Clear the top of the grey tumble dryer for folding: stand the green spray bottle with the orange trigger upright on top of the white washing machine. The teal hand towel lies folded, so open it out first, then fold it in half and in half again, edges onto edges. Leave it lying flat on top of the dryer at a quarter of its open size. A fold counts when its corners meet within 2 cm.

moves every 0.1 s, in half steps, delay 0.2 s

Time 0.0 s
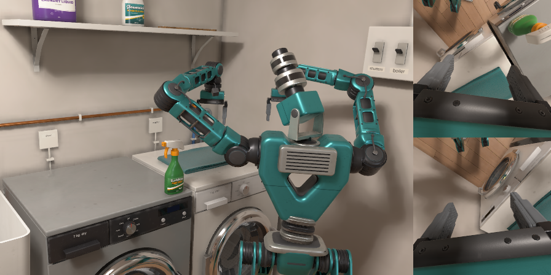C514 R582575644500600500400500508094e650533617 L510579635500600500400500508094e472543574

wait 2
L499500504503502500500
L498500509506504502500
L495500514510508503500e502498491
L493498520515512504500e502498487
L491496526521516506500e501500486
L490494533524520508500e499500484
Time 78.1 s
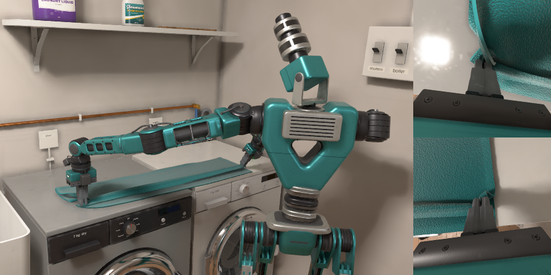C514 R552641697462583541573500568003e635582637 L394647577500600501576500565003e462576553

hold
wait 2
R503504500 L500504500497500500500
R505506496 L501506496
R506508489 L504504485
R506508482 L507502470
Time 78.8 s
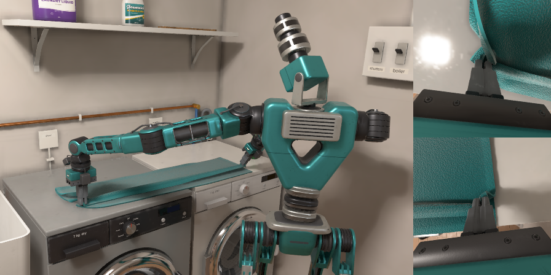C514 R552641697462583541573500568003e635582637 L394646577500600500576500565003e462576553

R507510478 L507504460
R505510476 L507504460
R505510476 L507502460
R506508479 L507502460
R504504488 L505504474
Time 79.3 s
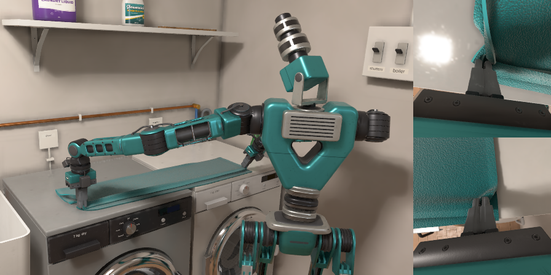C514 R553643692462583541573500568003e639583637 L396647570500600500576500565003e464576547

hold
hold
hold
L499502494
hold
R503502500 L498498496
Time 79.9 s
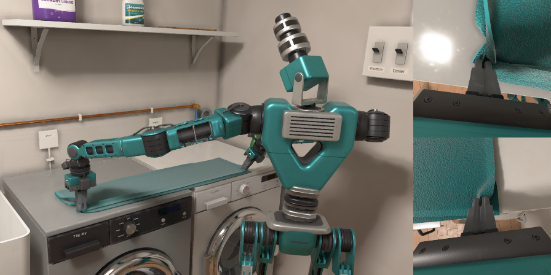C514 R554644689462583541573500568003e640584637 L397647566500600500576500565003e465575544

L498486499
R500502500 L494480505
R498500499 L481488516
L475498524
R500502500 L484506515
L492512504
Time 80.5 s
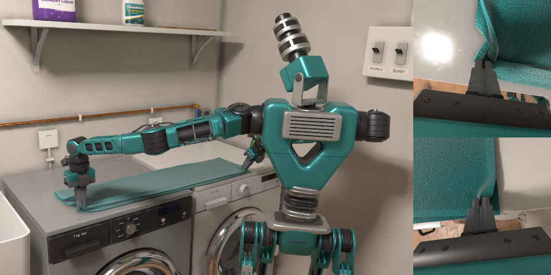C514 R553644689462583541573500568003e640584637 L395644567500600500576500565003e464574546

L497516498
R503500500 L501514496
R502502497 L506508485
R501502496 L509504474
R502502494 L512504467
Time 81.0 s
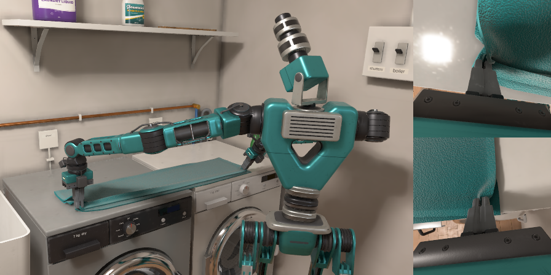C514 R553644689462583541573500568003e640584637 L393646569500600500576500565003e463575550

R502502494 L514504468e514506468
R502502494 L515502466e514508468
R501502496 L512502471
R502502497500502497500 L506504482
hold
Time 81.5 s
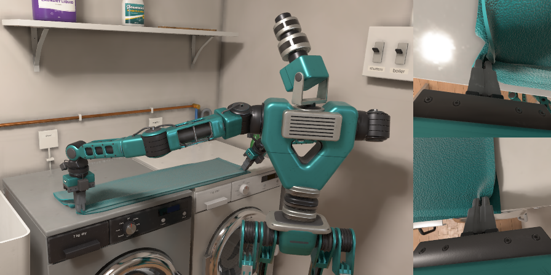C514 R553644687461583541573500568003e641584637 L397647563500600500576500565003e466576543

R503500502
hold
hold
R503504502 L498498499
R503508502501500498539 L497494500497502500539
L497494500
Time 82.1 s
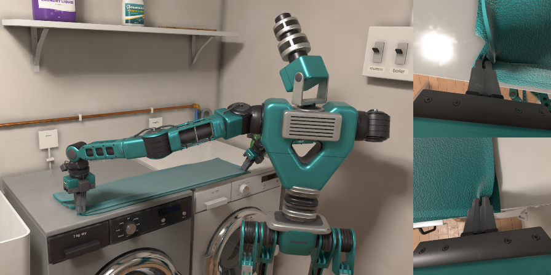C514 R553644687462583541574500568003e640584637 L398647561500600500576500565003e467576541

L498496499
hold
hold
L499498502
R498498499 L500496500
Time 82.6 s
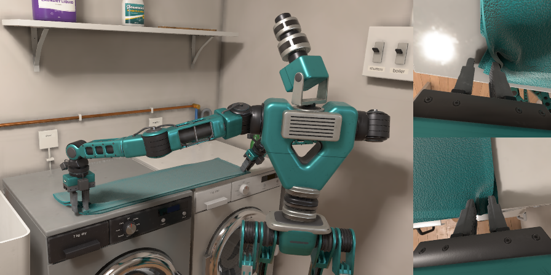C514 R553645687463583541574500567028e640584637 L397645561500600499576501564033e467575541

R500494500 L502492501
R500488500 L500488503
R503474500 L498476506
R504456498 L497462510
R505434496 L496444519
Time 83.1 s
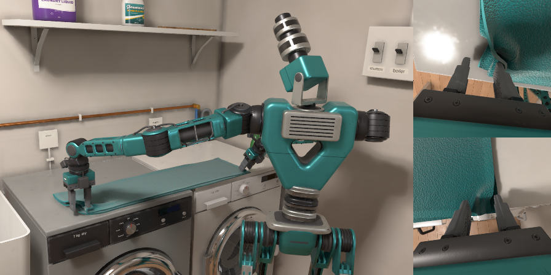C514 R553643687463583541574499568042e641584637 L397643561500600499576501564042e467574541

R506422499 L491438526
R504448501 L494460518
R501482498 L498488506
hold
hold
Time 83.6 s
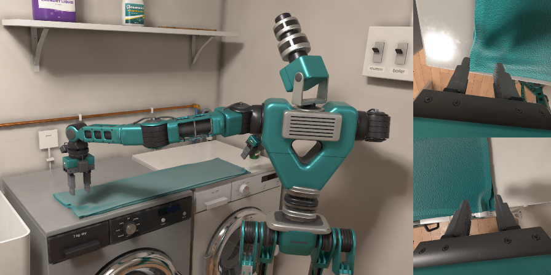C514 R555628687463583541574499568042e644576639 L396631566500600499576501564042e465568542

L480520470508500506488
L463540440516500512500
L462550437516500512500
L467552453510500510500
L478550473
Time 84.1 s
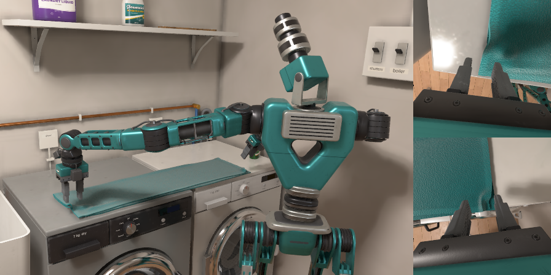C514 R555628686463583541574499568042e644576639 L391637558495600507576500564032e465571541

L490544487500500503500
L506526505
L526510519e522514454
L532500527
L534498528
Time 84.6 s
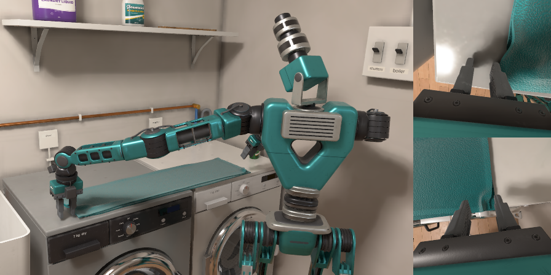C514 R554628686463583541574499568042e644576639 L388647554491599510577501564030e465577546

L536500529
L534500528
L521500518
hold
hold
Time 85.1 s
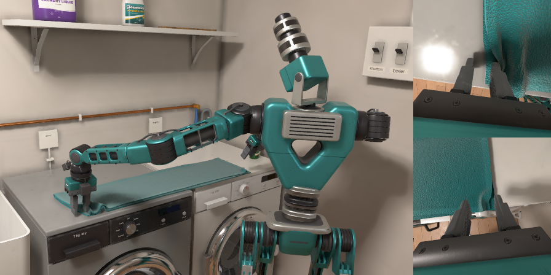C514 R555628686463583541574499568042e644576639 L397647562491599509576501564030e471578534

hold
L500500500
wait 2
L500504500
L500508500
hold
L498504499
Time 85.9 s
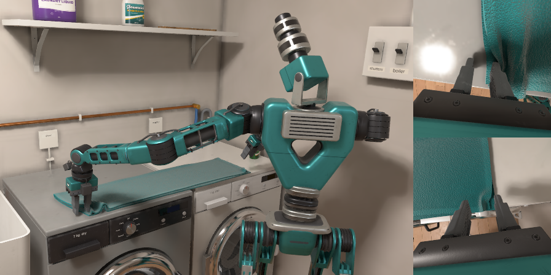C514 R555628686463583541574499568042e644576639 L398648562491599510576501564030e471578534

L492502494
L484500488
L478500486
L476500485
L476500482
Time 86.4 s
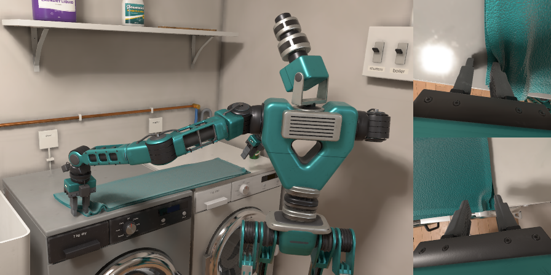C514 R555628686463583541574499568042e644576639 L396648560491599510577501564030e470578536

L478500483
L481492488
L488478493500500500512
L496460505
L506444519
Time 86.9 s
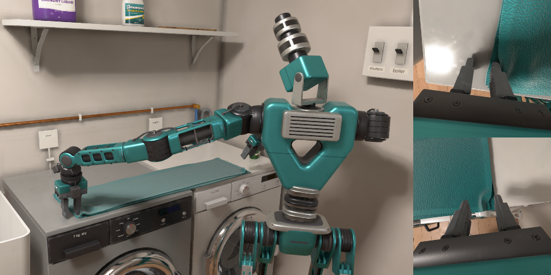C514 R555628686463583541574499568042e644576639 L390648556491599510577500564030e466578543

L515428534
L519424542e508470473
L514452528
hold
hold
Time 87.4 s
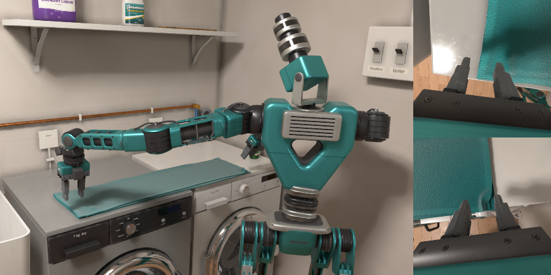C514 R555628686463583541574499568042e644576639 L392632563491599510576501564042e468570537

L500502500
R504494501 L507498508500500500503
R522466504497504498500 L537488540497500498500
R542436504495506496500 L569476574494500495500
R554422505494504495500 L587470590492500494500e506484485
